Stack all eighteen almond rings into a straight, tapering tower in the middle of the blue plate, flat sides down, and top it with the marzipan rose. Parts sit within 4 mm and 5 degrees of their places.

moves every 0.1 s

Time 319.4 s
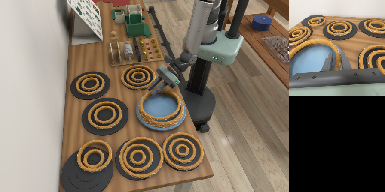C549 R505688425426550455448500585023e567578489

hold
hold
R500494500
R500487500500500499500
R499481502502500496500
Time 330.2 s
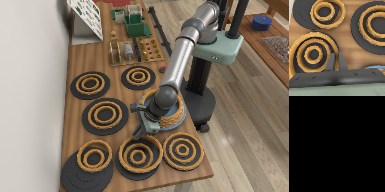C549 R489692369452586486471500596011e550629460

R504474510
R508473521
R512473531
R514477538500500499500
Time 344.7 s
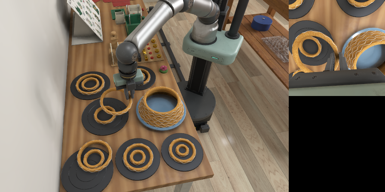C549 R486677408499600499596501528012e537605480

R547484495501515499500
R549488495501515500500
R550491494500515500500e533475501
R550493494500515500500
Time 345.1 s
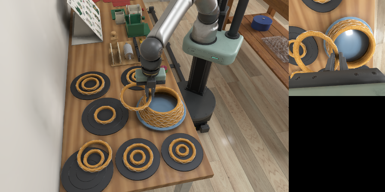C549 R507672406500600500600500505012e551592481

R550495494500515500500
R549497495500515500500
R543500496500513500500
R537502496500511500500
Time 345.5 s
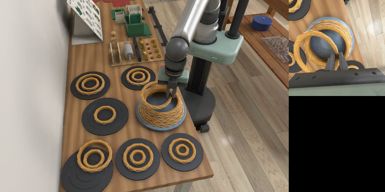C549 R528671404499600500599501484012e563585482

R527503497500508499500
R517503498500506499500
R507502499500503500500
hold
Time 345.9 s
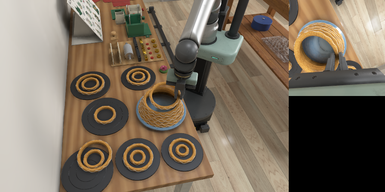C549 R534672403500600500597500476011e567584482

hold
hold
R500506500
R500513501
R500515501
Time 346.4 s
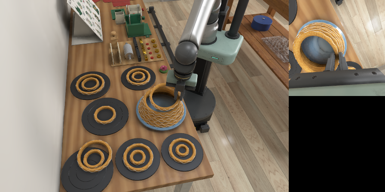C549 R534675403500600500597500477011e567584481

R500513501
R500509500
R499504500500500500512
hold
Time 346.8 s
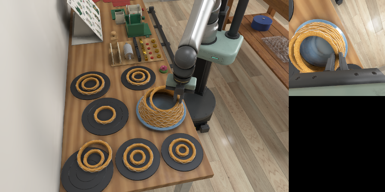C549 R534679403500600500597500477018e566585480

hold
hold
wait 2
R500494500
R499486500500501500500
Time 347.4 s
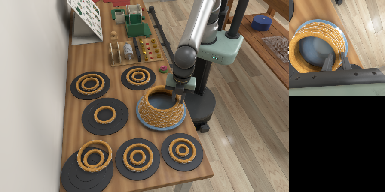C549 R534679403500600500597500477023e566585481

R494480502500504500500
R487477506500509500540
R472481513500513500540
R460487518500516500540
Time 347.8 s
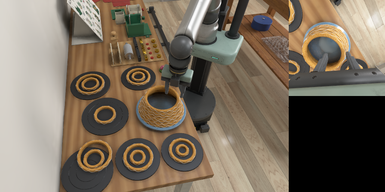C549 R527669406500600500594500465064e565583484

R454496521500517499528
R454502521500517500500
R453506521500517500500
R453507521500517500500
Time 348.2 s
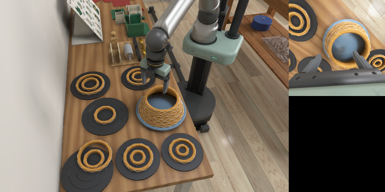C549 R507669415500600500581500441092e557584486

R453509521500517500500
R455511521500516500500
R455512521500516500500
R454512520500517500500
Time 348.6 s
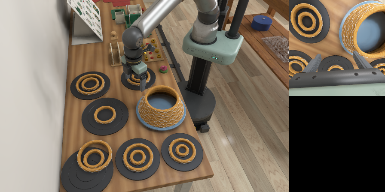C549 R486673425500600500563500422092e547590486

R455513520500517500500
R455514521500517501500
R455515520500516501500
R455516520500516500500
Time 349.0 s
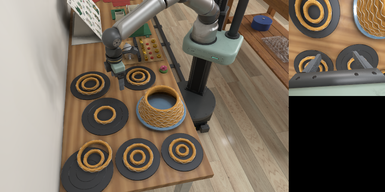C549 R466679434500600500541500409092e536599486

R456517520500517500500
R456517520500517501500
R456518520500517501500
R457518520500516500500
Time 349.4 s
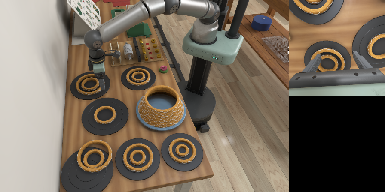C549 R446687442500600500515500401092e522614488

R462517517500514500500
R468516514500512500500
R478514509500509500500
R486511506500506501500
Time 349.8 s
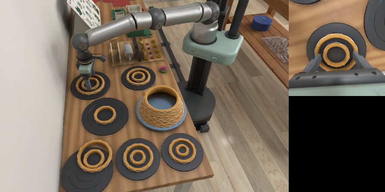C549 R433694448501600501498501400092e510636493

R494505502499503501500
hold
R500499499500500500500
hold
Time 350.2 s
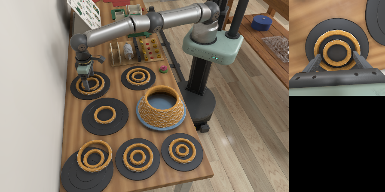C549 R430695449500600500494500400092e508640495

hold
R500506500
R499511500
R500509499
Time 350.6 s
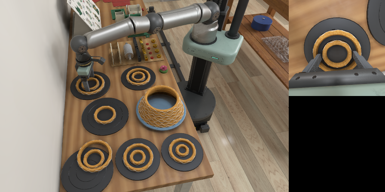C549 R430698449500600500494500400092e508641494

R500504500500500500507
hold
hold
hold
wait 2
